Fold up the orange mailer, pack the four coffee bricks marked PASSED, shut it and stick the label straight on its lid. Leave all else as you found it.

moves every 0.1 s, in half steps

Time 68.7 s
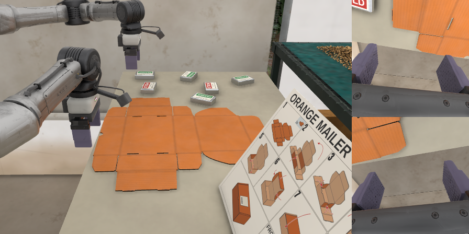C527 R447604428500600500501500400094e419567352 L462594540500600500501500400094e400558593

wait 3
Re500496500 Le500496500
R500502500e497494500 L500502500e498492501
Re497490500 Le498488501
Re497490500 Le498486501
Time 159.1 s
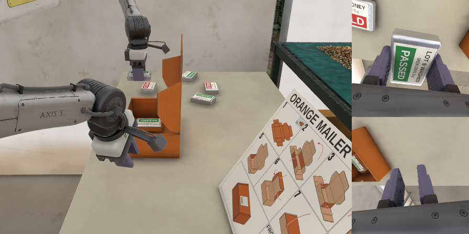C527 R475601400517590541477544413023e422531319 L466609544500600500499500400056e436519607

L502500398
L506500364
L510498366
L516498374e579578416
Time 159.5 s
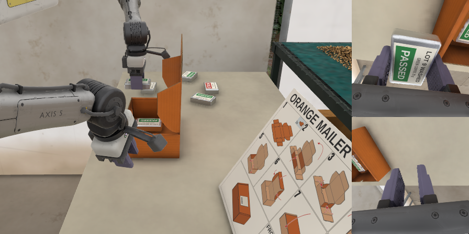C527 R475601400517590540477544413023e421531319 L467609524500600500499500400056e449535596

L523498376e579568409
L540500385
L553504401
L549526432
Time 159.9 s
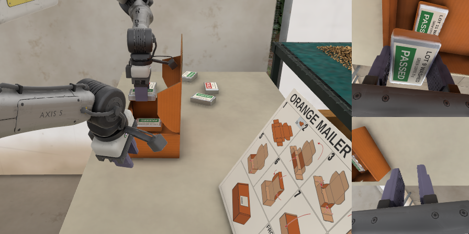C527 R475601400517590541477544413023e421531319 L475609498500600500499500400056e464547577

L535550458
L517572479
L505578494
L498564501e493520488
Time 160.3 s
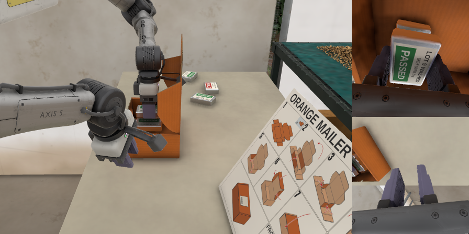C527 R474601400517590541477544413023e421531319 L480622492500600500499500400056e465554569

L500540503
L501516502
hold
hold
L498502501500500500530
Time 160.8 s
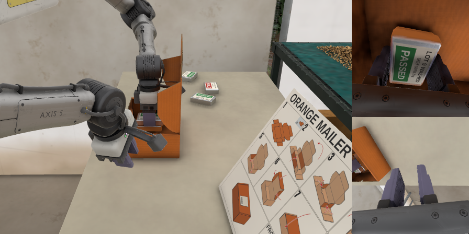C527 R475601400517590541477544413023e421531319 L480627492500600500499500400056e465555568

hold
hold
hold
hold
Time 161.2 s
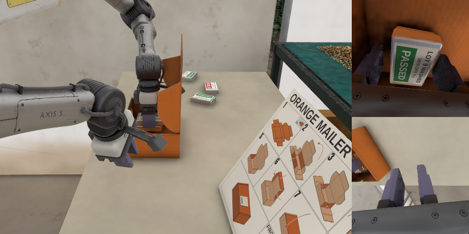C527 R474601400517590541477544413023e421531319 L479627492500600500499500400082e465555568

hold
L500492500
L494454499
L488414504
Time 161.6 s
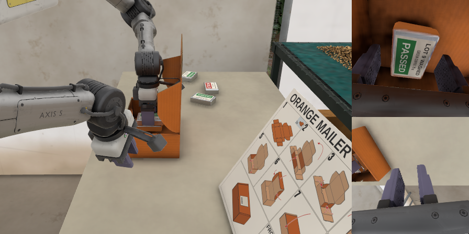C527 R474601400517590541477544413023e421531319 L479621492500600500499500400086e465554569

L477408533500504500500
L467430566500510500500
L457462599501514502500
L455486618501516502500e439432598
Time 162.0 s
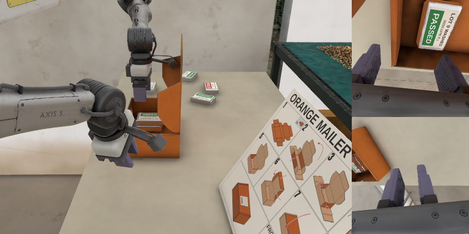C527 R474601400517590541477544413023e421531319 L472609506500600500492500400086e461545582

L455500628500516500500e426422600
L464500626500516500500
L507504611500518500500
L558508589501520502500
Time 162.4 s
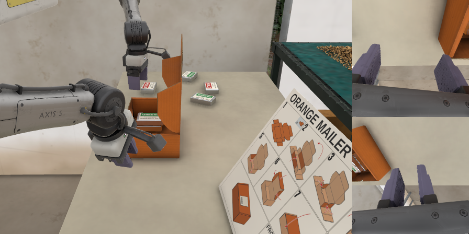C527 R474602400517590541477544413023e421531319 L469610531500600500480500402086e446529600

L605512561500520500500
L623512539500518500500
L632512530500516500500
L632512527500516500500
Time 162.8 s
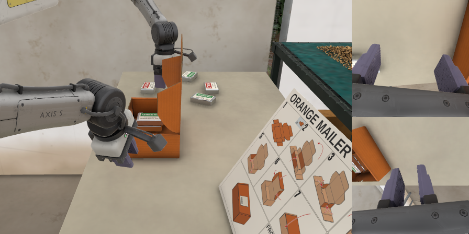C527 R474601400517590541477544413023e421531319 L494612539500600500468500405086e450527598

L632512527500516500500e555510463
L629514527502518499500e558510458
L624520526502516499500e559514452
L607532524500514500500
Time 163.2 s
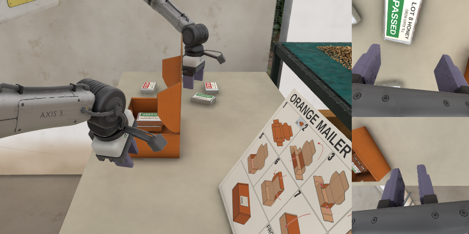C527 R475601400517590541477544413023e421531319 L520616545499600500457500410086e462529590

L571556516500510500500
L533570507
L506554501
L497524500
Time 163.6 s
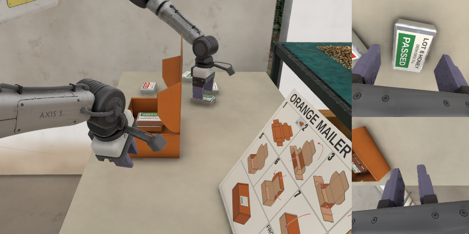C527 R474601400517590541477544413023e421531319 L526626546499600500454499411086e467536582

hold
hold
L500524500500500500468
L500542500
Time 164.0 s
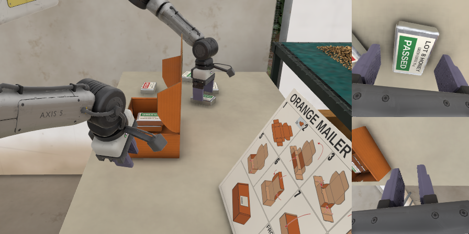C527 R475601400517590541477544413023e421531319 L527628547500600500454500411086e468537581

L500538500
L502518499
hold
hold
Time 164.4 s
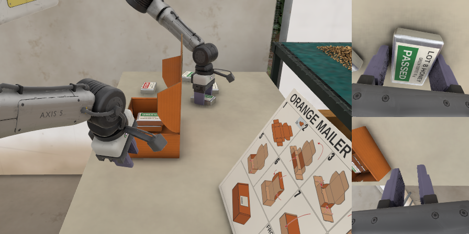C527 R475601400517590541477544413023e421531319 L527633546500600500454500411059e468540578

hold
L498498501
L498488501
L497470500
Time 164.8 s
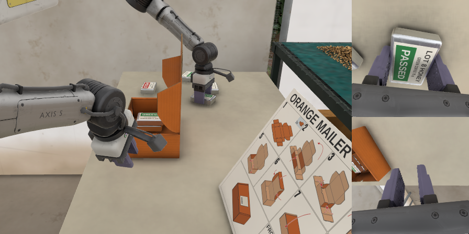C527 R474601400517590541477544413023e421531319 L526631546500600500454500411056e468540579

L486438495502498499500
L467414493502496499500
L423426486500492500500e459450562
L383454476498488501500e448460560
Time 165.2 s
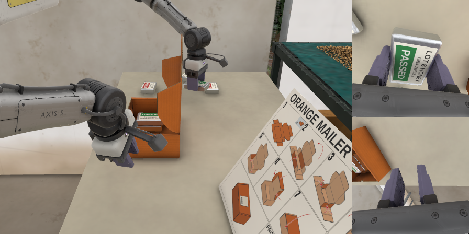C527 R475601400517590541477544413023e421531319 L519618545501600501457501410056e463531588

L357474469498486501500
L353478467500484500500
L354480468500484500500
L355480466498484501500
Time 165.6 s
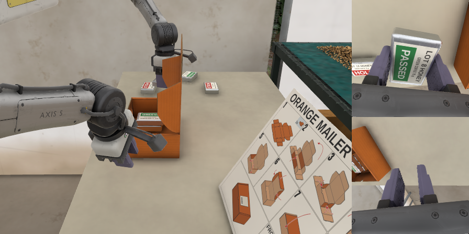C527 R475601400517590541477544413023e421531319 L487612538501600500468501405056e451527598

L358480460500486503500
L371480451500484503500
L419486421498484501500e514534479
L470492392500484500500
